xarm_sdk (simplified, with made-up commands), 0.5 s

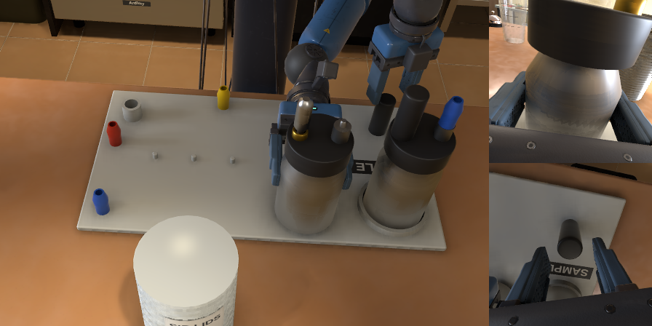R 471 227 105, 0 0 -100, -41 91 0, 51. L 663 101 95, 99 6 -8, 6 -100 0, 91. Camera 1193 20 736, -65 -2 -76, -9 99 5
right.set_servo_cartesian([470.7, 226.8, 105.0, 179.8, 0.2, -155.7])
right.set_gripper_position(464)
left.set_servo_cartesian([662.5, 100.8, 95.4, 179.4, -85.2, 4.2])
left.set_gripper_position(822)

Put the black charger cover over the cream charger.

right.set_servo_cartesian([471.2, 226.3, 53.5, 179.9, 0.2, -155.6])
left.set_servo_cartesian([662.5, 101.3, 91.5, 178.2, -84.7, 5.5])
left.set_gripper_position(735)
